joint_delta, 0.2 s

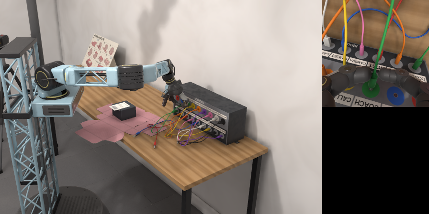R joints 34 80 80 110 -105 67 -52, 758 204 128, 37 9 -92, -64 74 -19, 10, tips 0 -19 158, 30 124 157, 0 15 160, -30 124 157. Torso joints 562. Base. Camera 611 -1929 1112, 1 91 -42, 100 -1 0

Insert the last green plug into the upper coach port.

R500500500500500500500493t500503500i500500501m500495499r500501500 B500500500
